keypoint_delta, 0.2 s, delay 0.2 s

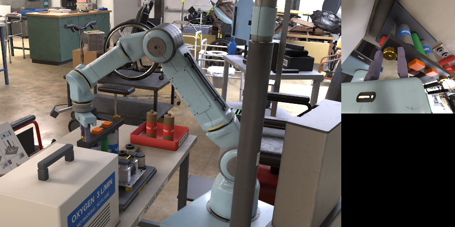R -278 495 1191, 0 100 -1, -50 1 87, 34. Base. Camera 735, 1 32 95, 100 -4 0

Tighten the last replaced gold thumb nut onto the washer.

R491500487529500543475500460
